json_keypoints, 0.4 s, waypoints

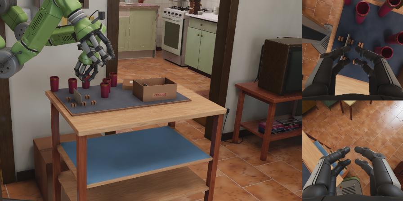R 512 -209 333, 62 -10 -78, -20 -98 -2, 10, tips 18 -13 147, 18 13 146, -18 13 146, -18 -13 146. L 333 234 132, -24 24 -94, 67 74 1, 10, tips 18 13 147, 18 -13 147, -18 -13 146, -18 13 147. Base. Camera 725 -1422 618, -4 94 -33, 100 6 6
{"right": {"points": [437.1, -196.3, 426.2, 514.5, -194.2, 333.3, 508.7, -223.4, 332.6], "thumb": [18.4, -13.2, 146.8], "index": [18.4, 12.6, 146.4], "middle": [-18.4, 13.1, 146.5], "ring": [-18.4, -13.1, 146.5]}, "left": {"points": [362.1, 206.0, 244.4, 342.8, 245.2, 131.7, 322.8, 223.2, 131.4], "thumb": [18.3, 13.0, 147.0], "index": [18.4, -12.7, 146.7], "middle": [-18.4, -12.6, 146.3], "ring": [-18.4, 12.6, 146.7]}, "base": [0.0, 0.0, 0.000]}

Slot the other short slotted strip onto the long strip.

{"right": {"points": [437.4, -196.0, 426.2, 514.7, -193.8, 333.2, 508.8, -223.3, 332.5], "thumb": [18.4, -13.2, 146.2], "index": [18.4, 12.9, 146.5], "middle": [-18.4, 13.0, 147.0], "ring": [-18.4, -13.0, 147.0]}, "left": {"points": [321.6, 184.4, 214.4, 313.1, 227.2, 101.6, 287.8, 211.9, 101.6], "thumb": [18.3, 12.6, 146.5], "index": [18.4, -12.7, 146.8], "middle": [-18.4, -12.5, 146.4], "ring": [-18.4, 12.4, 146.4]}, "base": [0.2, 0.1, 0.000]}
